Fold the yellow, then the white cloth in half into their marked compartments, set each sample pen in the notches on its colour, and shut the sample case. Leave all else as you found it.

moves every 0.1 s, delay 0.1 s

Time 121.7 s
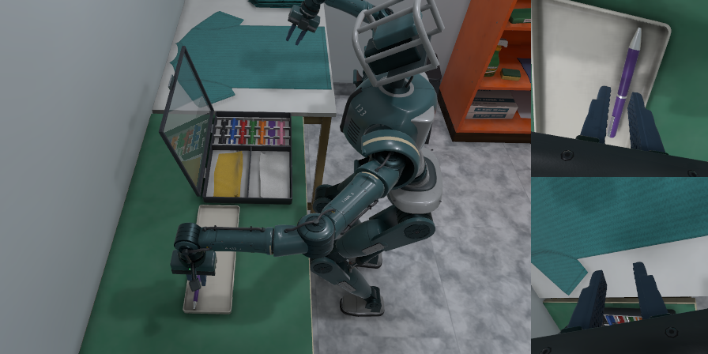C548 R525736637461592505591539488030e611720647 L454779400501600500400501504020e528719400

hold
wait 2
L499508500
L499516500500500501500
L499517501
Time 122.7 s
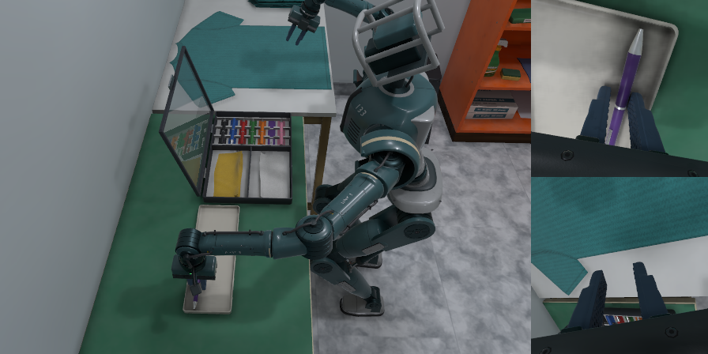C548 R525736637461592505591539488030e611720647 L454785400500600500400500504020e528721400

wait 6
L500500500501500500480
hold
hold
hold
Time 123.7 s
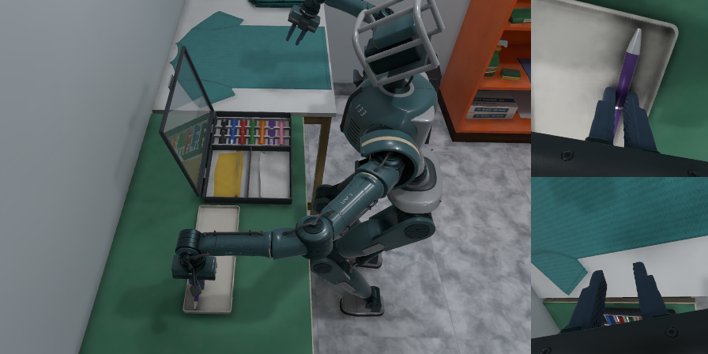C548 R525736637461592505591539488030e611720647 L454785400500600500400500504010e528721400

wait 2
L500492500
L501482501499500500500
L503471508
L506469518
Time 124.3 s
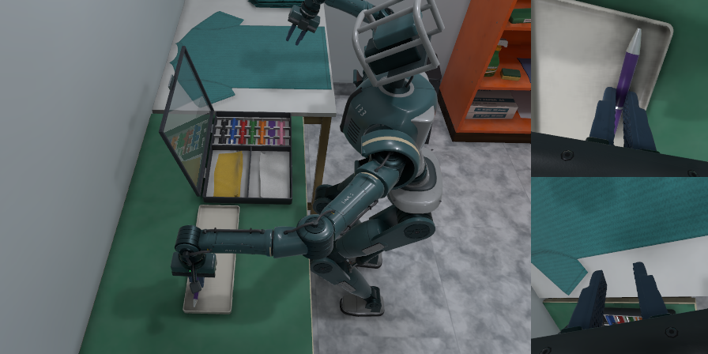C548 R525736637461592505591539488030e611720647 L454780401500600500400500504009e529720400

L512477536500499501500e509489493
L518489553500499502500e513492491
L521496562500500503500e508496494
L522498564501500502500e503499498
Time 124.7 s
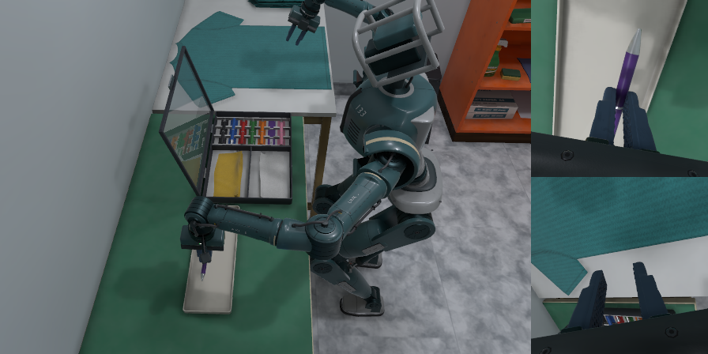C548 R525736637461592505591539488030e611721648 L459772417497600499400497503009e532716397

L522499566501500502500e498498502
L521499565501499502500e493497506
L521499566501499502500e487496511
L522500565501500502500e482497516
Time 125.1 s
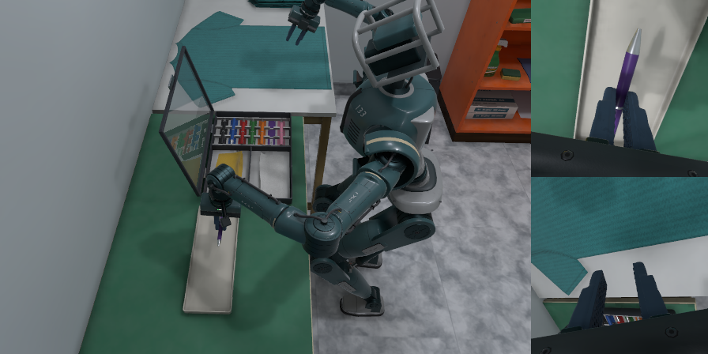C548 R525736637461592505591539488030e611721648 L468771444493600499400493502009e532715398

L522501565e479496520
L521502565501500501500e475494527
L521502564
L522502565
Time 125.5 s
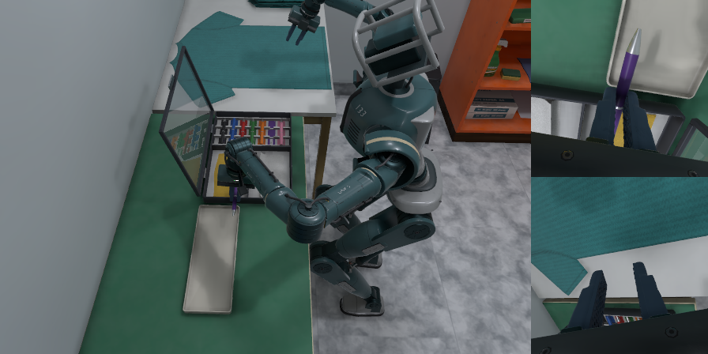C548 R525736637461592505591539488030e611721648 L477772472490600500401490502009e523713406

L522503564
L522503565
L521503564e476496552
L521503564e480495554
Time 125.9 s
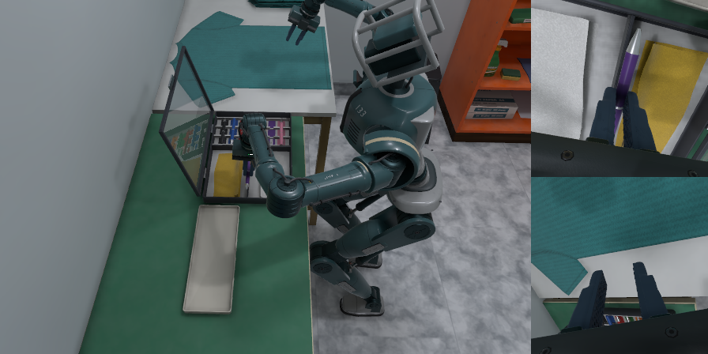C548 R525736637461592505591539488030e611721648 L486773499490599500401490502009e511712424

L521503564500500500500e484497557
L521503564e488501561
L521503564e493502561
L521503563e498503561
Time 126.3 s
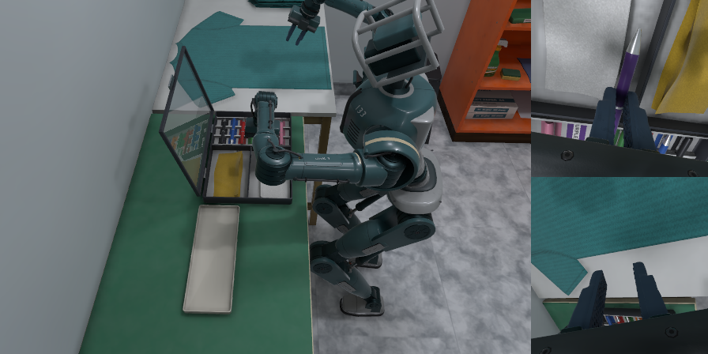C548 R525736637461592505591539488030e611721648 L495774526490600499401490502009e504711449

L521503563e504502563
L519502560
L515502547
L510501531
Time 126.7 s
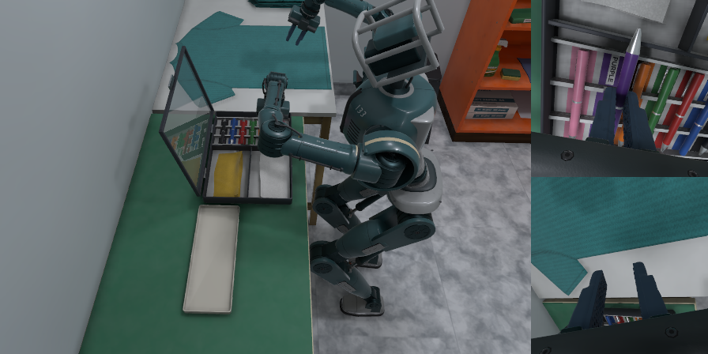C548 R525736637461592505591539488030e611721648 L503775552490600499401490502009e505712475

L504501514
L501500505
hold
hold
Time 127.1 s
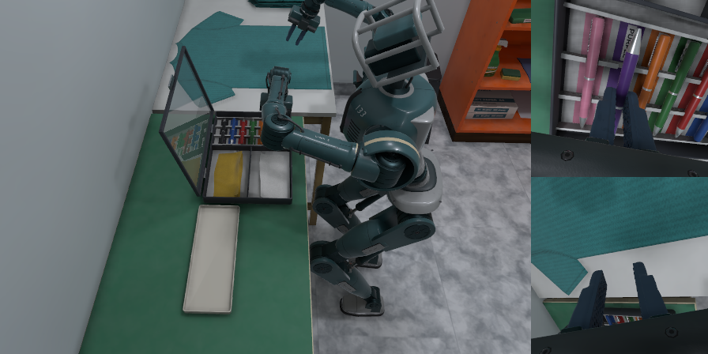C548 R525736637461592505591539488030e611721648 L505775557490599500401490502009e507713483

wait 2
L499504499
L499509500
L498514500
L498515501
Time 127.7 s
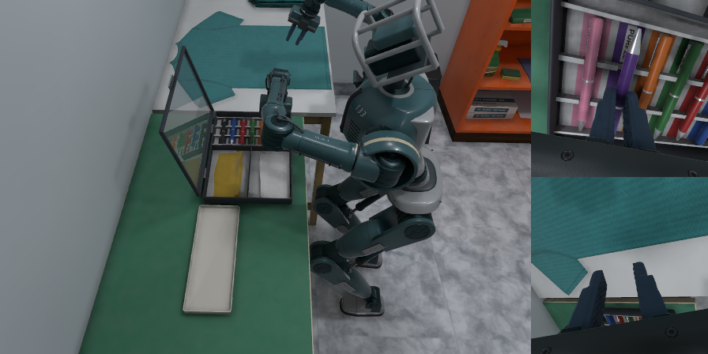C548 R525736637461592505591539488030e611721648 L505778557490600500401490502009e507714483

L499514500
L500511500
L500507500
L500505500
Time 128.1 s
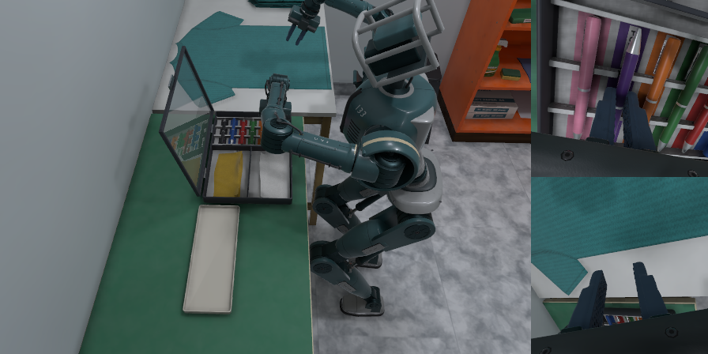C548 R525736637461592505591539488030e611721648 L504783557490599500401490502009e507717484

hold
hold
hold
L500501500500500500510
L500501500500500500508
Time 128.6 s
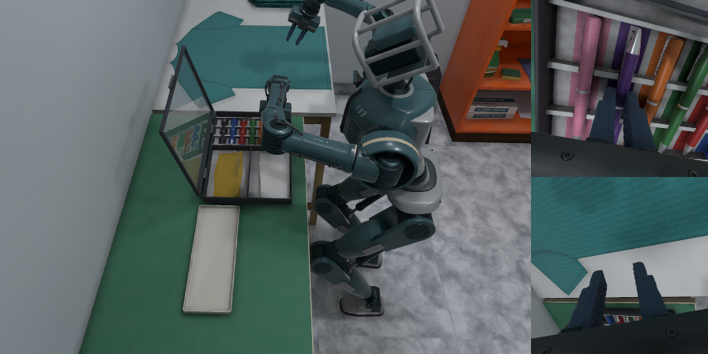C548 R525736637461592505591539488030e611721648 L504784557490599500401490502009e507718484

hold
hold
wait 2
L500489500
L500479498
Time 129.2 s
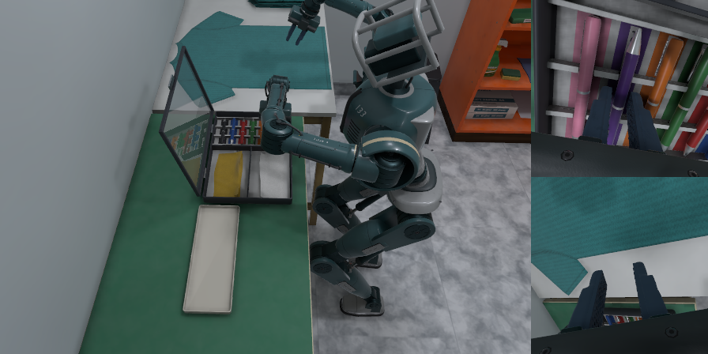C548 R525736637461592505591539488030e611721648 L504784557490599500401490502017e507718484

L497474486501497501500e496483482
L494476470502493501500e493480468
L490484452504488502500
L488495440505484503500
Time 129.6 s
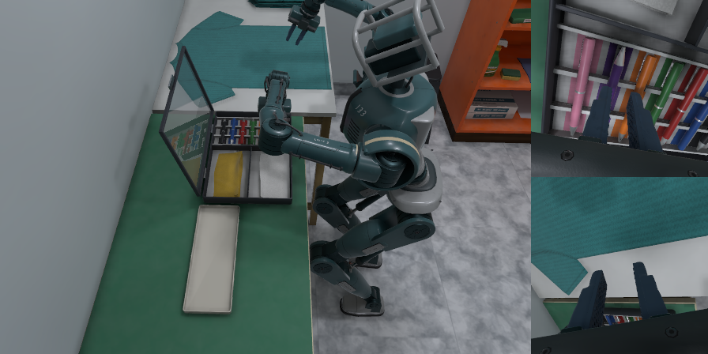C548 R525736637461592505591539488030e611721648 L503774549488599502401488496017e506711477

L486500432506483504500
L486501431506483503500
L486501431506483503500e512500426
L485501432506482503500e520500427
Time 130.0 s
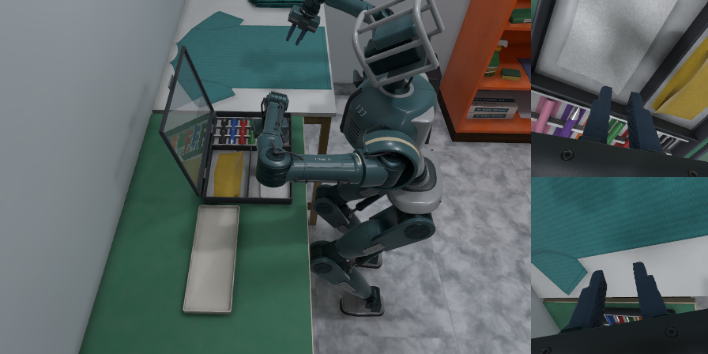C548 R525736637461592505591539488030e611721648 L497773521482598507406485471017e504710447

L485500432506482504500e527503430
L486500432505483504500e533507434
L486500431505483504500e540507437
L486501432505483503500
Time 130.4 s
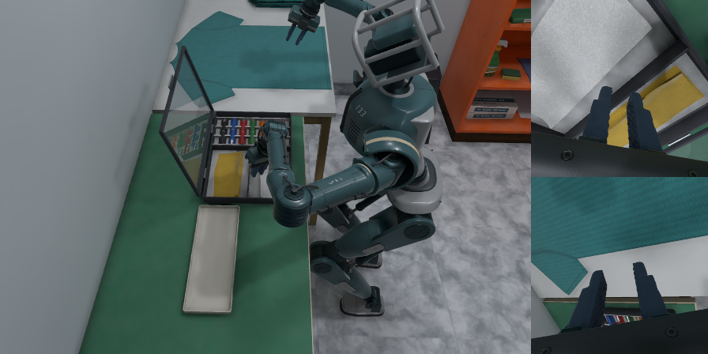C548 R525736637461592505591539488030e611721648 L491773493474596510417483447017e515712417

L485500432506483503500
L485500431506482504500
L485500431506482504500
L485500432505483504500
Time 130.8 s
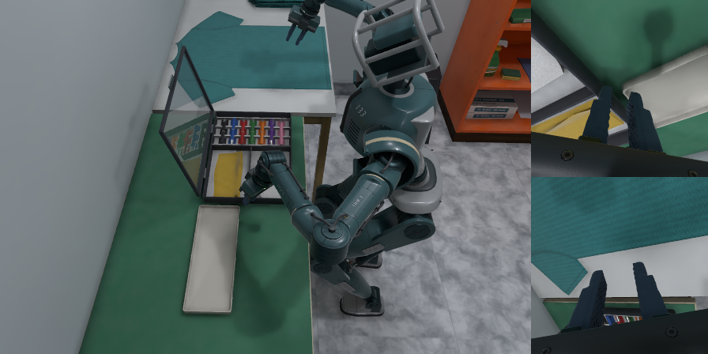C548 R525736637461592505591539488030e611721648 L485773464466593511434485426017e536716394

L484499432505483504500
L485499431506483504500
L485500431506483504500
L485499431506483504500
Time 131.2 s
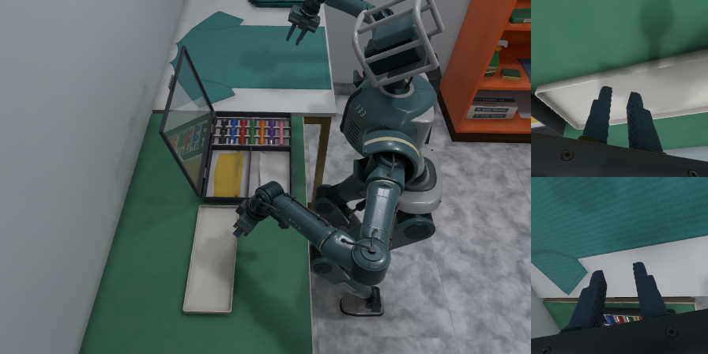C548 R525736637461592505591539488030e611721648 L479773435459591509455489411017e558720384

L485499430506482504500
L486500431506483504500
L486500431505483504500
L487500435505484504500e509503500
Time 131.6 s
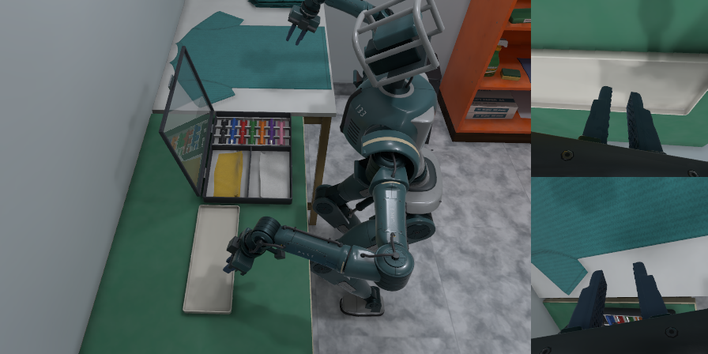C548 R525736637461592505591539488030e611721648 L473773406452587506479495402017e570722381

L489499448504487503500e504503501
L493499465503491502500e501502501
L496499483501495501500e499500501
Le500500501
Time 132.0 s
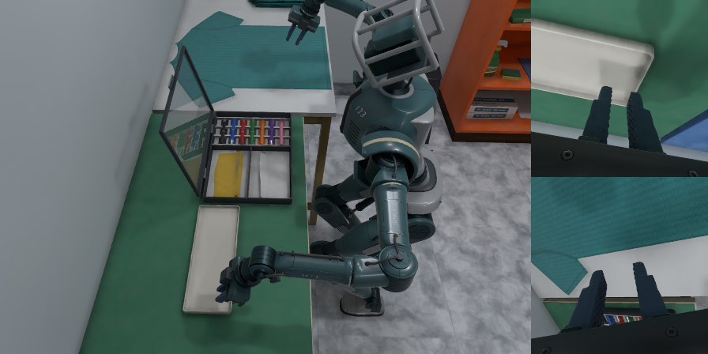C548 R525736637461592505591539488030e610721648 L470773386448585503496500400017e573723381

hold
hold
hold
hold
B500502500
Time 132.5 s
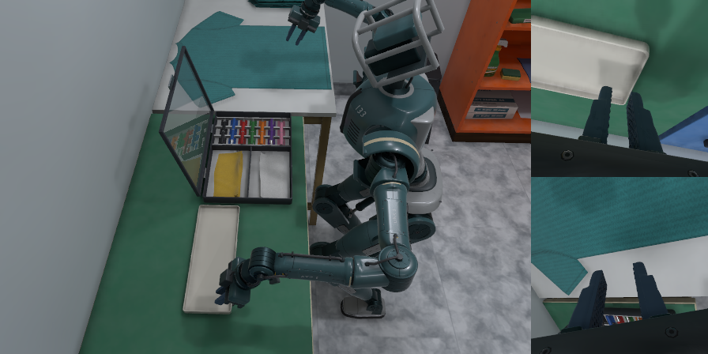C548 R525736637461592505591539488030e611721648 L470773386448585502496500400017e573723381

B498508501
B497513502
B497514502
hold
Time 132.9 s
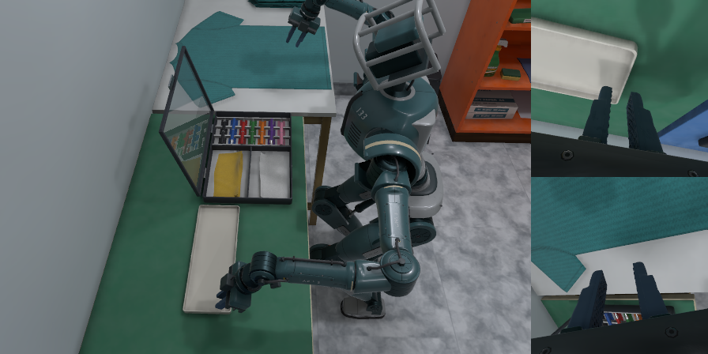C548 R525736633461592505591539488030e610721645 L470773382448585502497500400017e573723378

hold
hold
hold
hold
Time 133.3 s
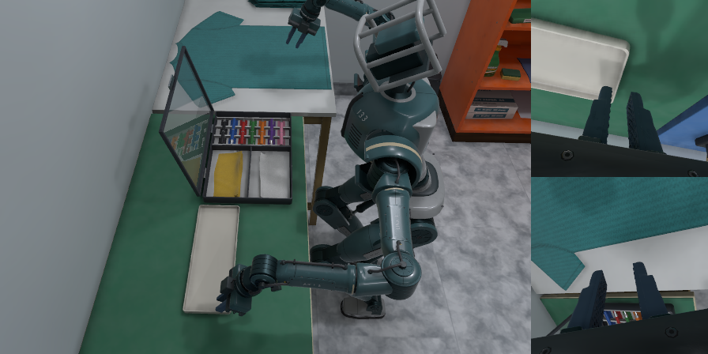C548 R525736632461592505591539488030e610721643 L470773381448585502497500400017e574723376

hold
L501508500
L502516499
L502522499500501500500
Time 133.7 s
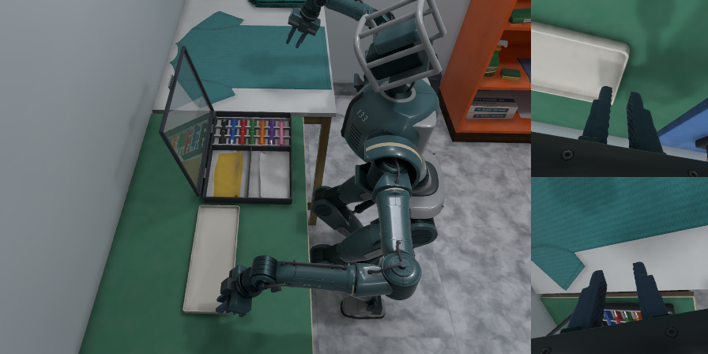C548 R525736632461592505591539488030e610721643 L471775381448585502497500400017e574723376

L502523499
L501519500
L500512500
L500505500
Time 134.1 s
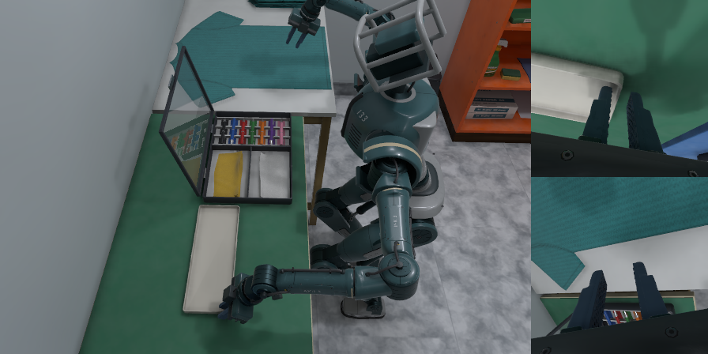C548 R525736632461592505591539488030e610721643 L471783381448585502496500400017e573723376

hold
hold
hold
L500500500500500500482
hold
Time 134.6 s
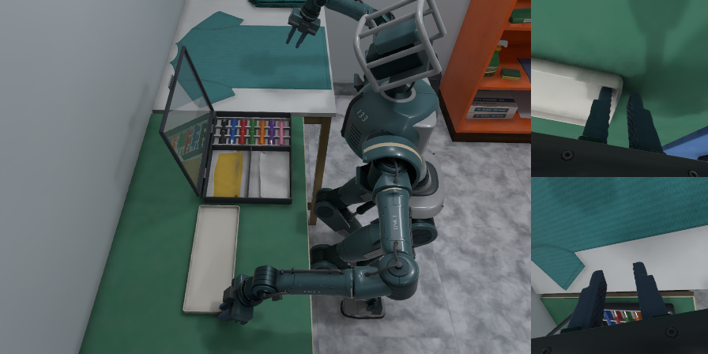C548 R525736632461592505591539488030e610721643 L471784380448585502496500400017e573723376

hold
hold
hold
hold
R494498493500500501540 L493500500
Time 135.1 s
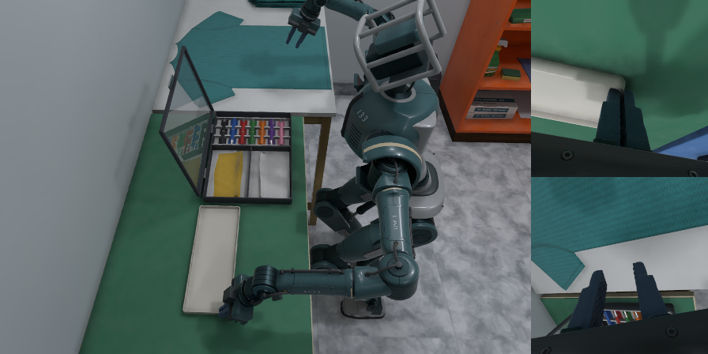C548 R525736632461592505591539488030e610721643 L471784380448585502496500400002e573723376

R486494484500500502540 L485500501
R475490471500499503538 L473500501
R466487461500498504500 L464500501500499500500
R461486456500498504500 L459499501
